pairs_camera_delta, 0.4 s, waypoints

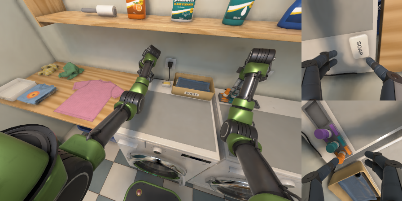R 519 -71 675, 0 69 73, -66 55 -52, 62, tips 0 -40 145, 12 39 146, -12 39 146. L -39 -172 870, 4 64 77, -87 -35 35, 69, tips 0 44 145, 12 -43 146, -12 -43 146. Base. Camera 583, 0 -69 -73

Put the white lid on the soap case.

R: position x=+0 y=+0 z=+0 grip=+1 thumb thumb_x=+0 thumb_y=+0 thumb_z=+0 index index_x=+0 index_y=+0 index_z=+0 middle middle_x=+0 middle_y=+0 middle_z=+0 | L: position x=-18 y=+4 z=+7 rotation rx=+0.0 ry=-7.3 rz=-9.0 grip=+1 thumb thumb_x=+0 thumb_y=+1 thumb_z=+0 index index_x=+0 index_y=-1 index_z=+0 middle middle_x=+0 middle_y=+0 middle_z=+0 | base forward=+0 left=+0 turn_left=+0.0
